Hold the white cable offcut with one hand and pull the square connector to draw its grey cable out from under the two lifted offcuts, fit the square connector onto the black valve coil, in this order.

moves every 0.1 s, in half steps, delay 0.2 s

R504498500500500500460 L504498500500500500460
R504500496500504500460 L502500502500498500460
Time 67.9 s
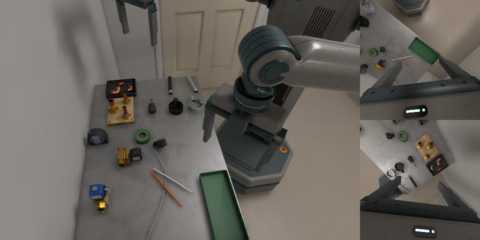C550 R464610437500600500418500558128e474556521 L533617319500600500582500442128e617564332

R507504491498508500517 L500504502500494502460
R510512479496518498500 L494514504502488502460
R515522465494528498460 L490522505502480504460
R518534451492540495460 L481534509504470506469
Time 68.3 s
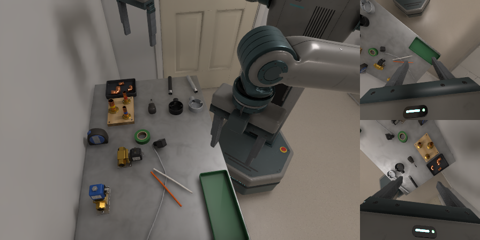C550 R464611436501600500420501560128e474556520 L533617319500600500583500444066e617564333

R521542439491550493460 L475544510505462508500
R523546434489558491465 L471550510505456508500
R524548430489560491500e491500459 L469552510505452508500
R526550428489560489500e492498455 L469554512507452509500
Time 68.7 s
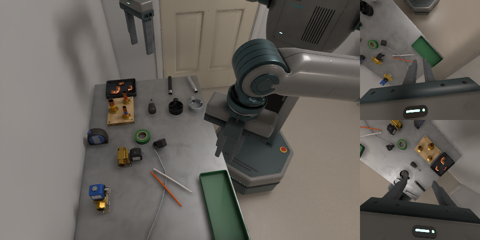C550 R467617428503600495436505576072e473556517 L529623320496600502591504458020e616567333

R526550428489560489500 L469554514507452509500
R526550428489560487500 L469554512509452509500
R526550428491560485500 L469554512509450509500
R524550428491560485500 L469554512509450509500
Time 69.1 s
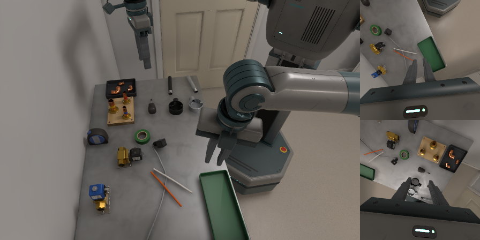C550 R470625416506599488466513593060e472556510 L523632322491600504598509485020e614573333

R526548428491560483500 L469554512509452509500
R526548428491560483500 L469552512511452507500
R526548430491560483500e494510447 L467552511511452507500
R524548428493560481500e494512443 L467552513511452507500
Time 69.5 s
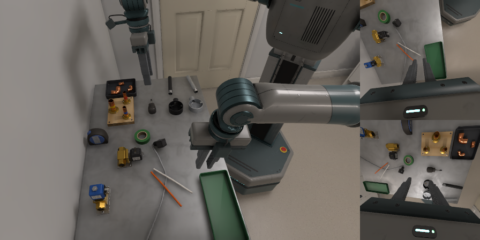C550 R474634404510598482500518598060e470558503 L518641324486599506598514513020e612579334

R524550428494558479500e496510444 L469554512511452507500
R526550428494558479500 L469554512513452507500
R526548428494558479500 L469554512515452507500
R526548428494558477500 L467552511516452505500
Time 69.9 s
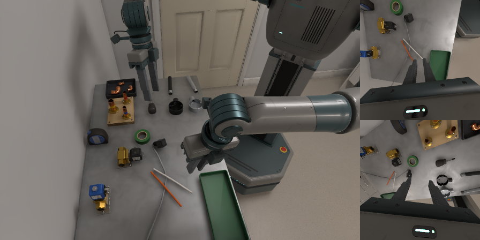C550 R477642392513596475535519592060e469559494 L512650325480598509590515540020e610585336

R524548430496558476500 L469552512516454505500
R524548430496556474500 L469552512516454505500
R526548430496556474500 L469552512516454505500
R524544432496554476500 L471548512516458505500
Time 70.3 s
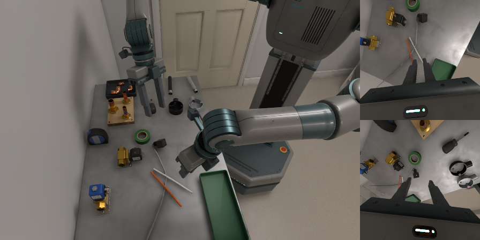C550 R481651381516593468565515575060e469562485 L506660327475596511576512564020e607592338

R523540438496548478500e504524446 L475542510514462505500
R518532451497538482500e506516452 L481532509512470503500
R515522465497528486500e505512462 L488522505508478503500
R510514479499518492500e502514478 L494512504
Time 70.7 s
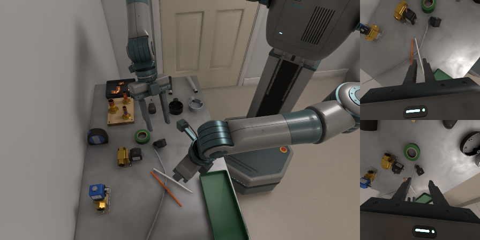C550 R484659370518591462585505552060e469567477 L501668329470594513558507581020e605598341

Re501510488
L502500502500498500500
hold
hold
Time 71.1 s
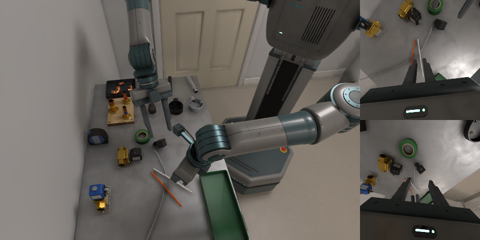C550 R485661366519589459590500543060e470568473 L499670329468594514552505585020e603599343

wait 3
R504496502 L506496502
R506494502 L508494503
L510494503
hold
hold
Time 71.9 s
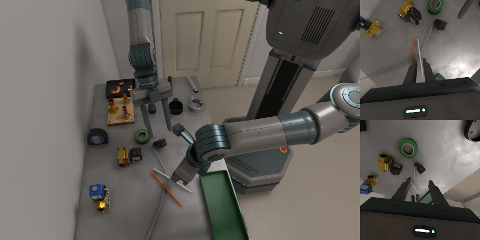C550 R485661366519589459590501543060e470568473 L499670329469594514552505585020e603600343

hold
R502506500 L502504502
R502518500 L500512502
R504536498 L496524504
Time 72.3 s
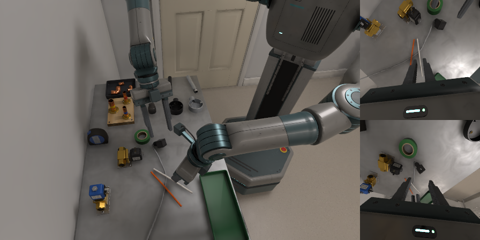C550 R486661366519589459590501543060e470568473 L500670329469594513552505585020e604600342

R504550496 L494536504
R504558496502498502500 L494542504
R502560494 L494544504
R502554496 L498538502
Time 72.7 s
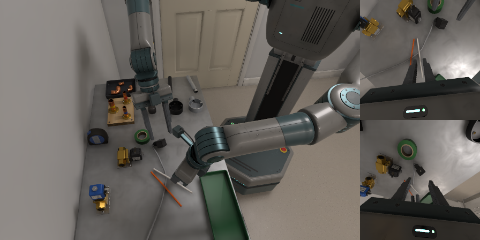C550 R486666366519589459590500543060e470570471 L499673329469594514552505585020e602601344

R502544498 L500530502500500502500
R502532500 L502520502
R504520500 L504514502
hold
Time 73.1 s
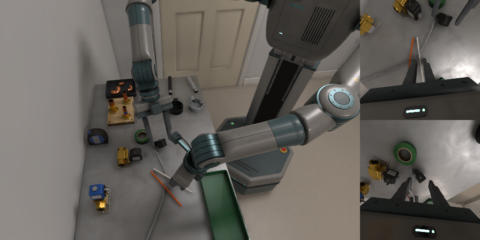C550 R485675365519590460590501544060e470576468 L498680330469594514552505585020e600605348

hold
hold
R502498500500500502491 L506498502500500500493
hold
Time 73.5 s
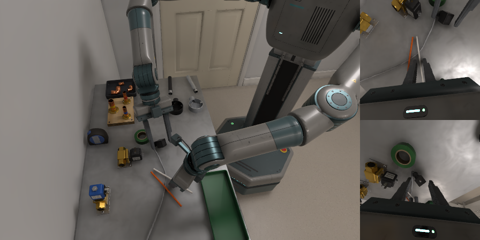C550 R486678365519590460590501544060e470577467 L498682330468594514552505585020e599606348

hold
hold
L504498502
R504496502500500500460 L504498502500500500487
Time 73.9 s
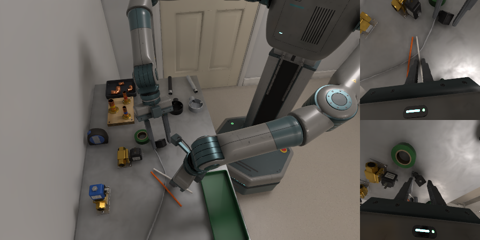C550 R485678365518590460590501544051e470577467 L498682330468594514552505585013e600606348

R504496502500500500460
R504496500500500500490
R502498500500500500490
R502498500500500500490
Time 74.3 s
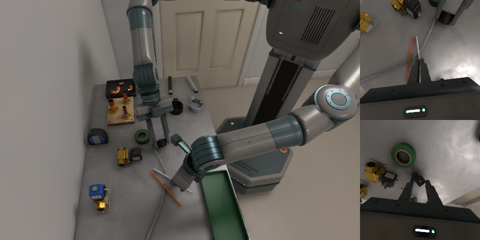C550 R486678365518590460590501544039e470577467 L498682330468594514552505585005e599606349

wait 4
R507494513 L504498496498498502500
R510492527500496500500 L505496492496498502500
R516486555500492500500e493486540 L507496489494498504500
R522480582500488500500e489484563 L507494485494500504500
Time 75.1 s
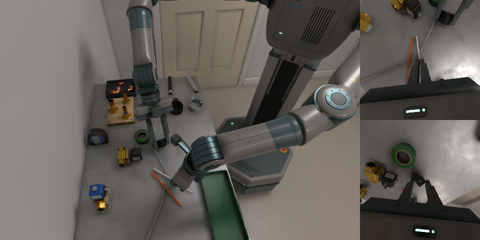C550 R486678365518590460590501544039e470577468 L498682330468594514552505585005e599606349

R524468606502482500500 L507492487494500504500
R521454620504474502500 L505492486494500504500
R512442625507466507500
R504430625513458509500
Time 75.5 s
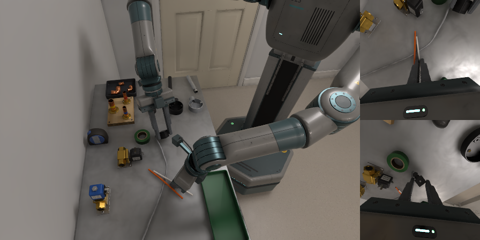C550 R488675376520590461587502549039e468574478 L498682327467594511552509585005e601606346

R497418616519452516500 L506498498
R490408606522448520500e506452549 L506498498
R484400595524446524500e510440531
R481394589526444528500
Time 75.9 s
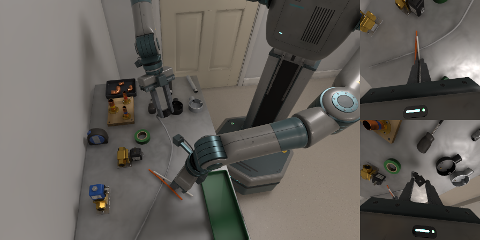C550 R489665396523593470575503566039e468570495 L498682326466593509551511585005e602606346

R481390583526444530500
R480388579526444532500
R480384573521444534500 L504496502
R480380569519442534500e517442515
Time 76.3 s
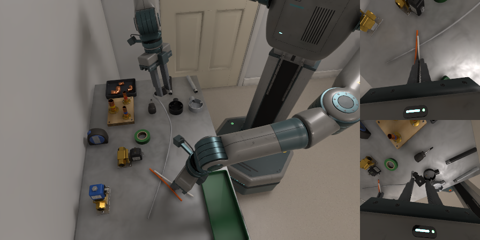C550 R486649411515598488551503586039e470560501 L498682326466593509551511585005e602606346

R483376563517442533500e519440520
R483372559515442535500
R486368553513442535500
R486366547509442537500
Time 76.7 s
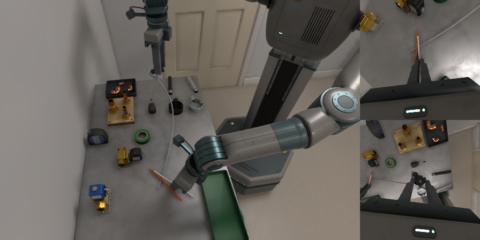C550 R482631422498600500521501598039e472551506 L498682326466593509551511585005e602606346

R489372539507444535500e519460534
R489384531506450531500e518468531
R494408524504462524500e516472525
R497436516503474516500
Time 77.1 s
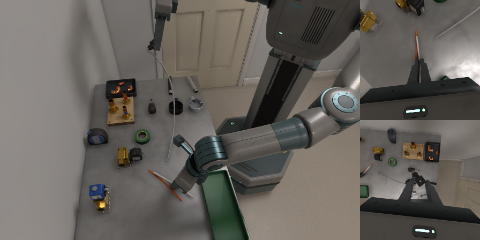C550 R480610430478598500489497599039e475545513 L498682326466593509551511585005e602606346

R499462508501486510500
hold
hold
hold
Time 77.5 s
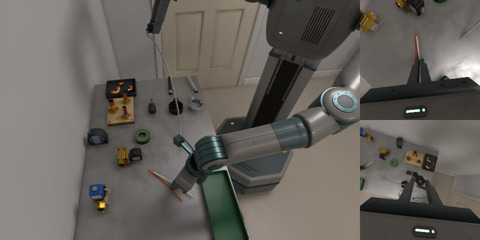C550 R478598433468595497472493596039e478541517 L498682326466593509551511585005e602606346

hold
hold
hold
hold
